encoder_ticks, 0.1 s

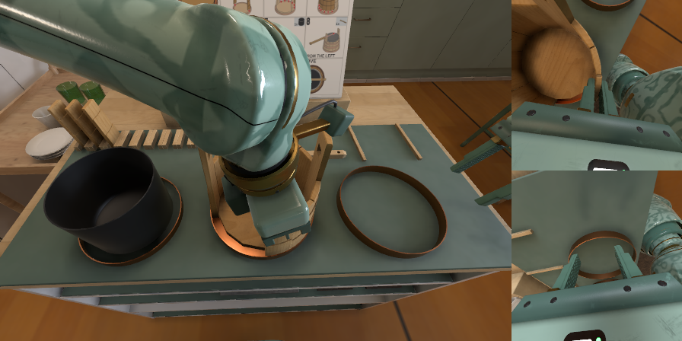R joints 54 91 -33 115 145 -105 147, 408 -395 103, 0 33 -94, -100 0 0, 60. L joints 131 13 -97 124 128 -75 53, 332 -41 135, 1 -22 -98, -98 -22 4, 9. Torso joints 206. Base. Camera 202 -3 412, 62 -2 -78, -3 -100 0
2660,3089,1671,3353,3694,848,3724,60,3543,2191,950,3464,3504,1198,2649,9,206,0,0,2048

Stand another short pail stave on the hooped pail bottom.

2660,3089,1671,3353,3694,849,3723,60,3533,2187,940,3469,3483,1206,2655,0,206,0,0,2048
